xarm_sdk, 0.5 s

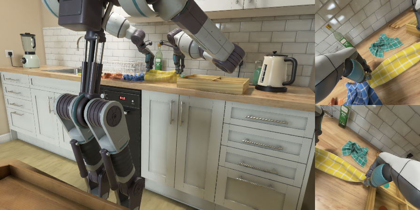R 692 -57 1000, 0 -1 -100, 100 -1 0, 0, tips 20 49 155, 26 66 155, 5 61 154. L 698 184 1001, 1 1 -100, -100 0 -1, 0, tips 22 -50 154, 31 -67 156, 7 -62 155. Base. Camera -654 -606 1128, 86 45 -25, 47 -88 3
right.set_servo_cartesian([692.5, -57.3, 1000.4, -179.8, 0.5, 89.5])
right.set_gripper_position(0)
right.move_thumb(20.3, 49.2, 154.5)
right.move_index(25.8, 66.4, 155.5)
right.move_middle(4.6, 60.8, 154.5)
left.set_servo_cartesian([697.7, 184.0, 1001.3, -179.4, 0.7, -89.9])
left.set_gripper_position(0)
left.move_thumb(22.1, -49.7, 154.2)
left.move_index(31.0, -67.0, 156.0)
left.move_middle(6.7, -61.8, 155.0)
base.move(0.0, 0.0, 0.0)

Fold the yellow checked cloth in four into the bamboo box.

right.set_servo_cartesian([698.5, -62.6, 1052.8, -179.7, 0.6, 89.5])
right.move_thumb(25.1, 83.1, 140.0)
right.move_index(28.9, 43.7, 145.9)
right.move_middle(6.5, 51.1, 149.4)
left.set_servo_cartesian([701.5, 180.9, 1053.0, -179.8, 0.6, -90.0])
left.move_thumb(25.4, -81.9, 140.7)
left.move_index(28.6, -44.8, 146.4)
left.move_middle(7.0, -52.3, 150.2)
base.move(-0.1, 0.1, 0.0)
